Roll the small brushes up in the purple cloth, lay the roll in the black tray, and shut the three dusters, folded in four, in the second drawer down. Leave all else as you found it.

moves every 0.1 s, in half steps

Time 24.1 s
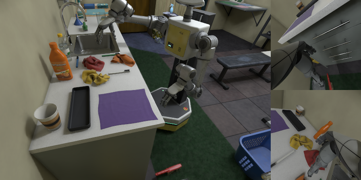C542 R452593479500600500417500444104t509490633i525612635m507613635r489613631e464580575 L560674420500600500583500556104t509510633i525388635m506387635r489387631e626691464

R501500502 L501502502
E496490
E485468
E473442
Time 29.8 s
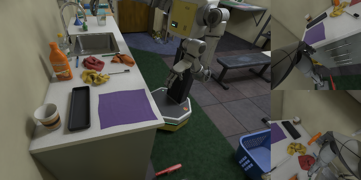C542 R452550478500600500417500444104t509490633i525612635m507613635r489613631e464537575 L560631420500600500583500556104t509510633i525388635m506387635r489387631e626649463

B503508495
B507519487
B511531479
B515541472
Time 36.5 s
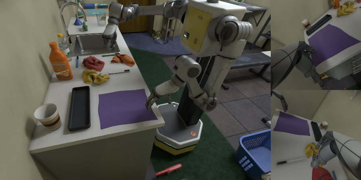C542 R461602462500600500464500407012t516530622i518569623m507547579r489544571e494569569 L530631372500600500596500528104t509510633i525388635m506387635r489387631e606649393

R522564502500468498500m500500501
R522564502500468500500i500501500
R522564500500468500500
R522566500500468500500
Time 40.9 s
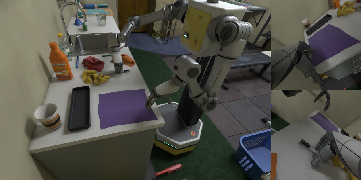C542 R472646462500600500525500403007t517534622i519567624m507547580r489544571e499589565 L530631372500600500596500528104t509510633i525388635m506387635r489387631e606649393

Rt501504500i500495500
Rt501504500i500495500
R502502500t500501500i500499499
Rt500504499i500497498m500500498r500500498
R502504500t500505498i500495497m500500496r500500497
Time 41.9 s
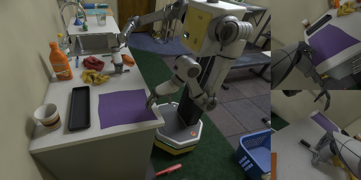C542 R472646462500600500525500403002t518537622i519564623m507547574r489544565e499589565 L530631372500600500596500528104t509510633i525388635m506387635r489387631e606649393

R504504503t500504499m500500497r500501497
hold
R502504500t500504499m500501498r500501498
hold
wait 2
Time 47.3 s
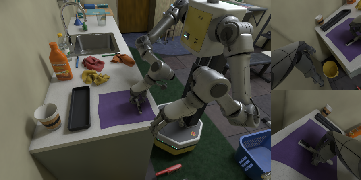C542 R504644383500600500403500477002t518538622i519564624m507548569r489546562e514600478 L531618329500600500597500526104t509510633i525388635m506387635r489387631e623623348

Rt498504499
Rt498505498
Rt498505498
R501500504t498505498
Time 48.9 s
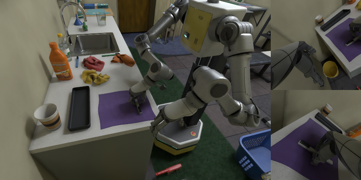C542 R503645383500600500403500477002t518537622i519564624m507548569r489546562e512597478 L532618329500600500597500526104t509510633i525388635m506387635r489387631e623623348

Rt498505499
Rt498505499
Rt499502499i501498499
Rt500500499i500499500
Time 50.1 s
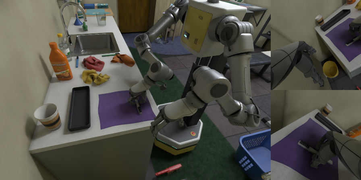C542 R503645383500600500403500477012t516531622i518570624m507547575r489544567e512597478 L532618329500600500597500526104t509510633i525388635m506387635r489387631e623623348

Rm500500505r500500505
hold
Rm500500502
Rr500500501
Rm500500501
R501490504e493484495
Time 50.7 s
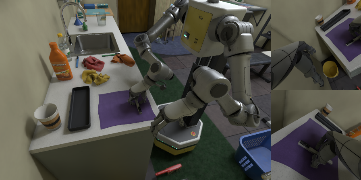C542 R503645383500600500403500477012t516531622i518571624m507547580r489544571e512597478 L532618329500600500597500526104t509510633i525388635m506387635r489387631e623623348

R501472504e481464494
R498452512e465440501
R493438525500496500500e455430512
R485436544502490500500e450442537
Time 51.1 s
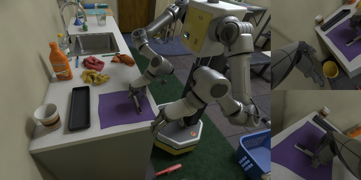C542 R502637385500600499403500476012t516530622i518571624m507547580r489544571e506588480 L532618329500600500597500526104t509510633i525388635m506387635r489387631e623623348

R480448563502480500500e447460563
R473458578500474500500e445472585
R471466588500472498500e446474602
R470470592502472498500
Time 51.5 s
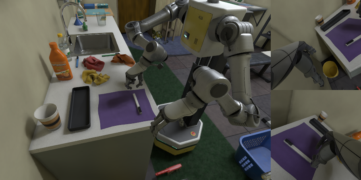C542 R497627400499600499408499460012t516530622i518571624m507547580r489544571e495582497 L532618329500600500597500526104t509510633i525388635m506387635r489387631e623623348

R470470592502472498500
R470470592500472498500e473490611
R468472592500474498500
R468478594500474498500
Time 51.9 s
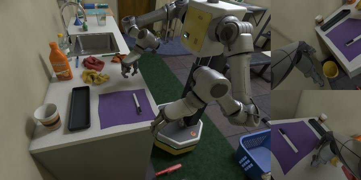C542 R491620418500600500418499443012t516530622i518571624m507547580r489544571e488579520 L532618329500600500597500526104t509510633i525388635m506387635r489387631e623623348

R468482594500472500500
R468490594502472500500
R466494593500472498500e506466619
R465500595500470498500
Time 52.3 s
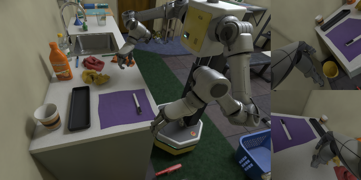C542 R484618437500600500431500428012t516530622i518571624m507547580r489544571e488575545 L532618329500600500597500526104t509510633i525388635m506387635r489387631e623623348

R465500595500470500500
R465502595500472500500
R465502595500472498500 L502500502
R465502595500472498500
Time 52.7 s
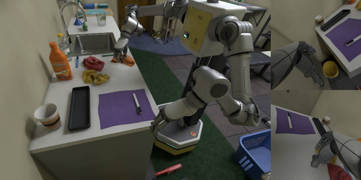C542 R476618457499600500448500415012t516530622i518571624m507547580r489544571e494568568 L532618329500600500597500526104t509510633i525388635m506387635r489387631e623623348

R465500595500472500500
R466500593500472500500
R466502593500472498500
R466502593500472498500e533440553
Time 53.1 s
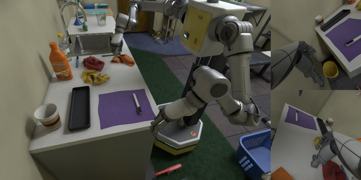C542 R469618476500600500467500406012t516530622i518571624m507547580r489544571e502558584 L532618329500600500597500526104t509510633i525388635m506387635r489387631e623623348

R466500593500472500500e532444543 Le495496495
R466500593500472500500
R466500593502472498500
R466502593502470498500
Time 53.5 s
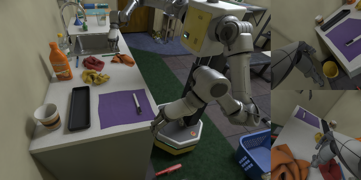C542 R461617495499600500487500401012t516530622i518571624m507547580r489544571e509549593 L532618329500600500597500526104t509510633i525388635m506387635r489387631e623623348

R466502593500470498500
R468504592500470498500
R468508590502470498500
R472522580502474498500
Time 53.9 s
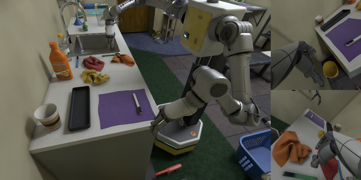C542 R454618514499600499508499400012t516530622i518571624m507547580r489544571e512550597 L532618329500600500597500526104t509510633i525388635m506387635r489387631e623623348

R477540565502478498500
R486562552502482498500e488524489
R490580541502486500500
R494580529502488500500
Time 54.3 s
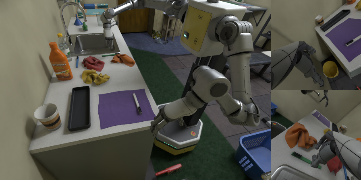C542 R450629526500600499521499402012t516530622i518571624m507547580r489544571e511555596 L531618329500600500597500526104t509510633i525388635m506387635r489387631e623623348

R496566520502492500500
R500542510502496500500
R503520505502498500500
hold
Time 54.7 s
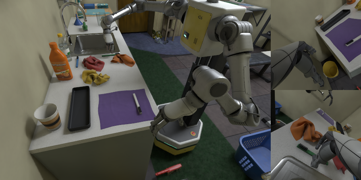C542 R449639529500600500525500403012t516530622i518571624m507547580r489544571e510561594 L531618329500600500597500526104t509510633i525388635m506387635r489387631e623623348

R502500500
hold
R500506500
R498518498
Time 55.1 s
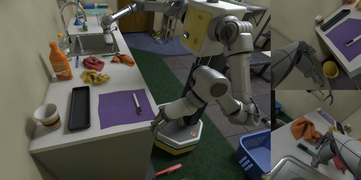C542 R449640529500600500525500403012t516530622i518571624m507547580r489544571e510561594 L532618329500600500597500526104t509510633i525388635m506387635r489387631e623623348

R498528498
R498532498
R500526500
R502514500
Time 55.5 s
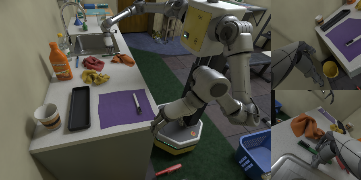C542 R448645528500600500525500403012t516530622i518571624m507547580r489544571e509565592 L531618329500600500597500526104t509510633i525388635m506387635r489387631e623623348

hold
hold
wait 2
R500500498
hold
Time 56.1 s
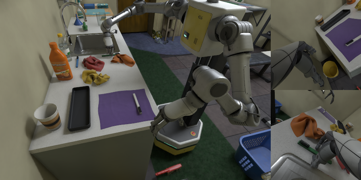C542 R448645528500600500525500403012t516530622i518571624m507547580r489544571e509565592 L532618329500600500597500526104t509510633i525388635m506387635r489387631e623623348

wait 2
R502502500
R502504500
hold
R502504500
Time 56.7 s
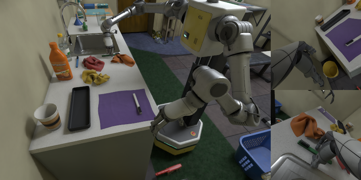C542 R448646528500600500525500403012t516530622i518571624m507547580r489544571e509565592 L532618329500600500597500526104t509510633i525388635m506387635r489387631e623623348

R502504500
R502504500
Ri500500499
hold
R502502500
R502502500
hold
Rt500503500i500497500
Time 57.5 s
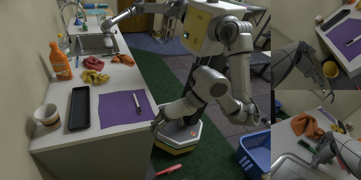C542 R448646528500600500525500403012t516530622i518571623m507547580r489544571e509566592 L532618329500600500597500526104t509510633i525388635m506387635r489387631e623623348

Rt501505500i501496500
Ri501496500
Rt501505500i501496500
Rt501505500i500496500
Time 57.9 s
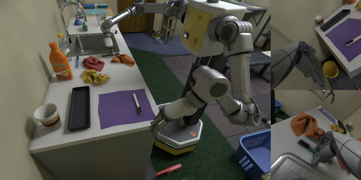C542 R448646528500600500525500403004t517536622i519566623m507547580r489544571e509566592 L532618329500600500597500526104t509510633i525388635m506387635r489387631e623623348

Ri500496500
Rt500501500i499500500
R502504500t500503499i500497499m500500499r500500498
Rt500504498i501496498m500500496r500500497
Rt500505498i501495498r500500497
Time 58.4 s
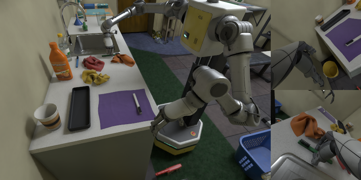C542 R448646528500600500525500403002t518538622i519565623m507547577r489544569e509566592 L532618329500600500597500526104t509510633i525388635m506387635r489387631e623623348

R502504500m500500497r500500497
Rt500505499m500500497r500500497
R502504502t500505499m500500497r500500497
Rt500505499m500500497r500500497
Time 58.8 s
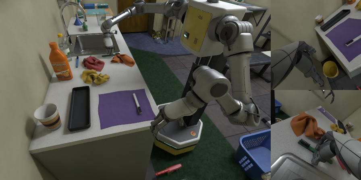C542 R448646528500600500525500403001t518538622i519565623m507547573r489544565e509566592 L532618329500600500597500526104t509510633i525388635m506387635r489387631e623623348

Rt500504499m500500497r500501497
hold
Rt500504499m500501498r500501498
hold
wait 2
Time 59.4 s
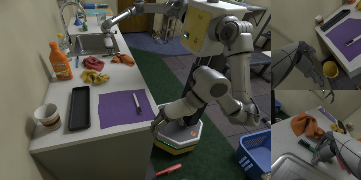C542 R448646528500600500525500403002t518538622i519565623m507548570r489545562e508566592 L532618329500600500597500526104t509510633i525388635m506387635r489387631e623623348

R502496500
R502490500
R502484500
R502480500
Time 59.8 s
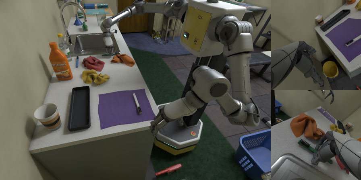C542 R448644528500600500525500403002t518538622i519565623m507548570r489545562e509565592 L531618329500600500597500526104t509510633i525388635m506387635r489387631e623623348

R502480500
R502482500
R502482500
R502484500
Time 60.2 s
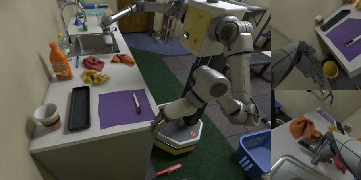C542 R448640528500600500525500403002t518538622i519565623m507548570r489545562e509563593 L532618329500600500597500526104t509510633i525388635m506387635r489387631e623623348

R504490501t500504499m500500499r500501500
Rt500504499
R502500500t500504499
Rt500505498
R502498500t500505498
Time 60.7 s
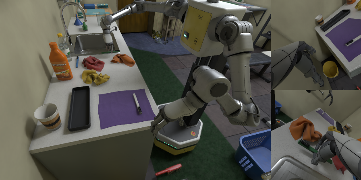C542 R448639528500600500525500403002t518538622i519565623m507548569r489546562e509562593 L532618329500600500597500526104t509510633i525388635m506387635r489387631e623623348

R502484498t500505499
R503466494500504502500t499504499
R506444489500506502500t499504499
R507430487500508500500t499504498e504456509
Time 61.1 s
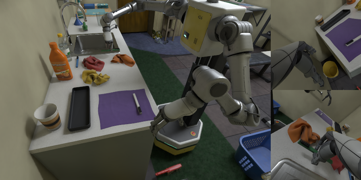C542 R448632527499600500523500403002t518538622i519565623m507548569r489546562e510559595 L531618329500600500597500526104t509510633i525388635m506387635r489387631e623623348

R510428481500510500500t499504498
R512438472500510500500t499504498
R516456458500514500500t499504499
R521474445500522498500t499504499
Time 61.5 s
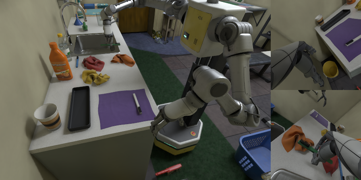C542 R450619521499600500515501401002t518538622i519565623m507548569r489546562e512551596 L532618329500600500597500526104t509510633i525388635m506387635r489387631e623623347

R527488434500524500500t499504499
R530496428498524500500t499505499
R531500424498524500500t499505499
R531504424500526502500t499505499e487492485
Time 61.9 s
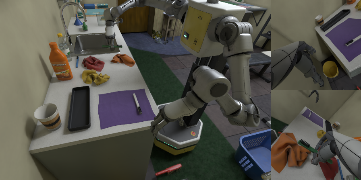C542 R456618506500600501497501400002t518538622i519565623m507548569r489546562e511550595 L532618329500600500597500526104t509510633i525388635m506387635r489387631e623623347

R531502423500526502500t499504498e481496480
R532502421498524502500t499504498e478502475
R531502422498524502500t499504498
R531502423498524502500t499504499
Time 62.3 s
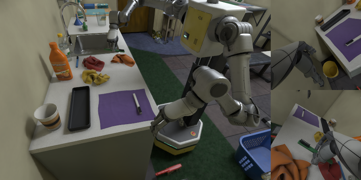C542 R462618490500600501479501402002t518538622i519565623m507548569r489546562e506550590 L532618329500600500597500526104t509510633i525388635m506387635r489387631e623623347

R531500422498524502500t499504499
R533504425498524502500t499504499
R531504424498524502500t499505499
R531502424500524500500t499505499
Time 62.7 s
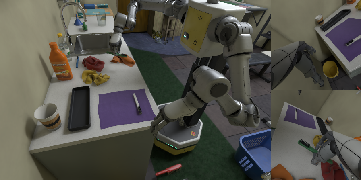C542 R468618474500600500462500407002t518538622i519565623m507548569r489546562e500557582 L532618329500600500597500526104t509510633i525388635m506387635r489387631e623623347

R531502423500526500500t499505499
R531502423500526502500t499504498
R531502424498524502500t499504498
R531500424498524502500t499504498
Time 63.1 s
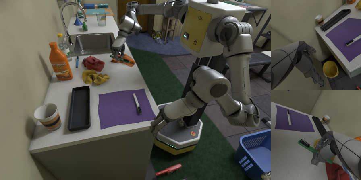C542 R474618458500600500446500416002t518538622i519565623m507548569r489546562e493566568 L532618329500600500597500526104t509510633i525388635m506387635r489387631e623623347

R531502424500524502500t499504499
R531502424500524500500t499504499
R531502424500524500500t499504499
R530504426500524500500t499505499e484516401
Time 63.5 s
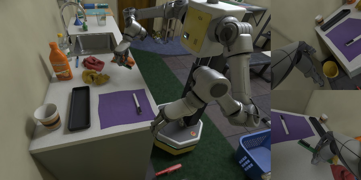C542 R480618441500600500432500427002t518538622i519565623m507548569r489546562e488573550 L532618329500600500597500526104t509510633i525388635m506387635r489387631e623623347

R530506426500524502500t499505499e489512398
R530510426500524502500t499505498e495516401
R528520428500522502500t499504498e501520400
R526524428500522502500t499504498e507520401
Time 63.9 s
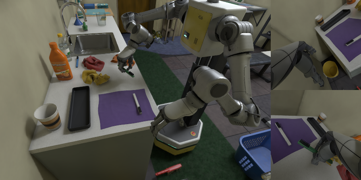C542 R486620426500600500420500439002t518538622i519565623m507548569r489546562e487577529 L532618329500600500597500526104t509510633i525388635m506387635r489387631e623623348

R526526430500522502500t499504499e511516402
R526526430500520500500t499504499
R526528430500520500500t499504499
R526528430500520502500t499505498
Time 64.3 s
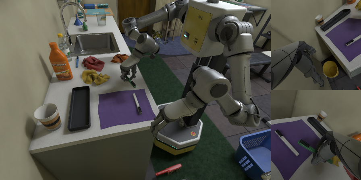C542 R491626410500600501412501453002t518538622i519565623m507548569r489546562e491582509 L532618329500600500597500526104t509510633i525388635m506387635r489387631e623623348

R526528430500522502500t499505498
R526526430498522502500t499505499
R526528430498522502500t498504499e541510412
R523532433498520502500t498504499e543504415
